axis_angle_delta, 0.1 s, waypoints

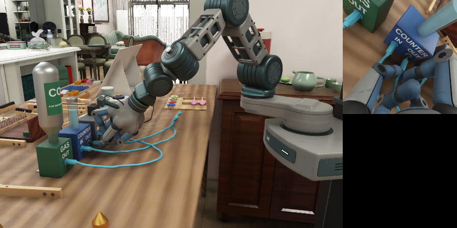R 688 -28 39, 58 -28 -76, -43 -90 1, 3, tips 0 -10 158, 21 0 125, 0 12 159, 23 0 99. Base. Camera 616 820 380, -14 -95 -29, -99 15 0

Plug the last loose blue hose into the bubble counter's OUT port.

position: 0.3 -0.1 0.0; rotation: 0.06 -0.27 0.96 0.2; gripper: 0.0; thumb: 0.0 0.5 -0.3; index: 0.0 0.0 0.0; middle: 0.0 -1.4 -0.7; ring: 0.0 0.0 -0.1
base: 0.0 0.0 0.0
